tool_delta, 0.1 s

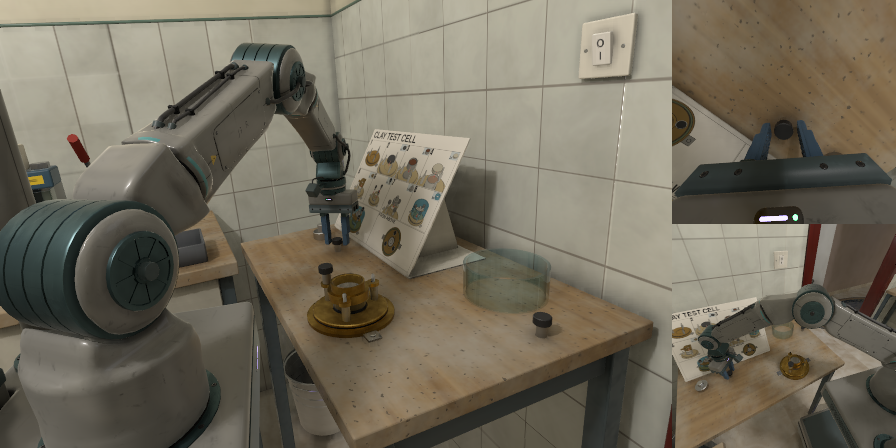R -28 341 977, 0 100 -1, -93 1 38, 37. Base. Camera 372, -3 30 96, 100 9 0

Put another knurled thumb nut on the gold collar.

R501501500500500500481 B500500500
